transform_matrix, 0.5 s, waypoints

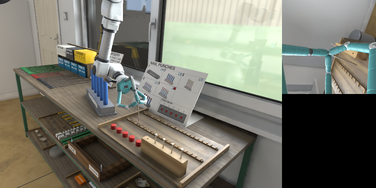R -188 -601 195, -95 19 -25, 22 -20 -96, 4, tips 0 -9 165, 8 2 167, -8 3 167. Base. Camera -739 -121 509, 71 -62 -34, -64 -76 4
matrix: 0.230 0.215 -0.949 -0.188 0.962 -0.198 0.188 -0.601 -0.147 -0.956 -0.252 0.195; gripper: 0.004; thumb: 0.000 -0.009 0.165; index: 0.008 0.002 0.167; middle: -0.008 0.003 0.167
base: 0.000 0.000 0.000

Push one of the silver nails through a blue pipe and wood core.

matrix: 0.472 0.393 -0.789 0.018 0.742 -0.661 0.115 -0.602 -0.476 -0.640 -0.603 0.241; gripper: 0.000; index: 0.002 0.001 0.164; middle: -0.003 0.001 0.164
